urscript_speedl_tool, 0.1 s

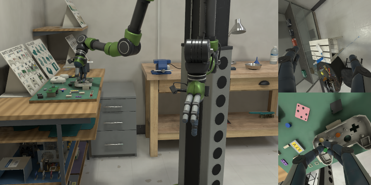R -360 403 1819, 0 100 -1, 31 1 95, 2, tips 0 -10 146, 12 6 146, -12 13 148. L 161 343 886, -17 81 -56, 25 59 77, 126, tips 0 75 145, 12 -74 147, -12 -74 147. Base. Camera 474, 0 26 97, 100 1 0

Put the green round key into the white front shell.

speedl(in_tool([0.000, 0.000, 0.000, 0.00, 0.00, 0.00]), a=5) # right
rq_move(255) # right
set_thumb([0.000, 0.000, 0.000]) # right
set_index([0.000, 0.000, 0.000]) # right
set_middle([0.000, 0.000, 0.000]) # right
speedl(in_tool([0.000, 0.000, 0.000, 0.00, 0.00, 0.00]), a=5) # left
rq_move(0) # left
set_thumb([0.000, 0.000, 0.000]) # left
set_index([0.000, 0.000, 0.000]) # left
set_middle([0.000, 0.000, 0.000]) # left
set_base([0.000, 0.000, 0.00])
